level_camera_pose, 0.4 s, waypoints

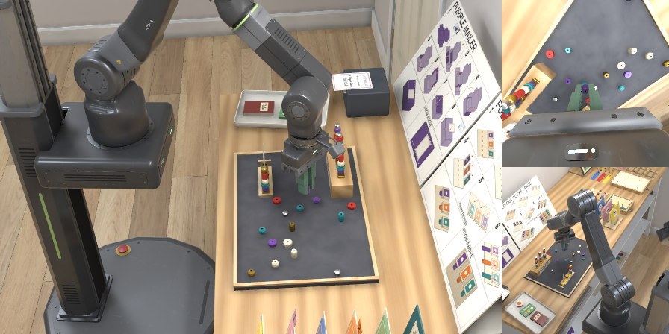R 50 1142 1302, 0 100 0, -65 0 -76, 12. Camera 1244, -4 64 77, 100 6 0
R512785575500600500435500424012

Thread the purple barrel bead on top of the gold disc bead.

R496779599500600500435500424000
